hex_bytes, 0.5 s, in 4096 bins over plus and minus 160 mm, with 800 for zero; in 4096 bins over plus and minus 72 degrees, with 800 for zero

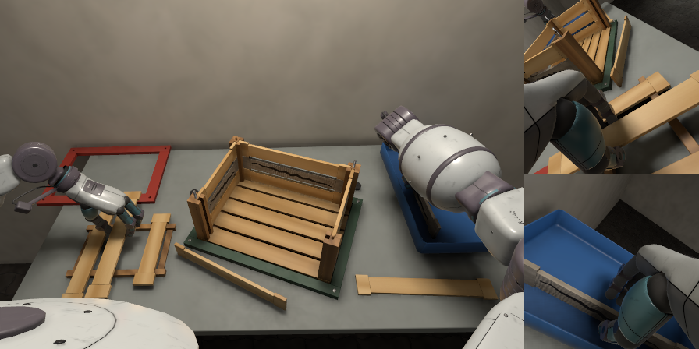R 429 711 661, 3 100 3, 100 -3 -1, 36, tips 21 30 153, 30 86 155, 6 86 155. L -394 698 511, 0 100 0, -100 0 -1, 35, tips 22 -29 153, 30 -83 154, 6 -84 154. Base. Camera 764, -2 71 71, 100 3 0

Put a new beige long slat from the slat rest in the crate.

84574A3CA8267F77B3B128008008008008008008008008007F77FB38C800800800D53800800800800800800800800800800800800
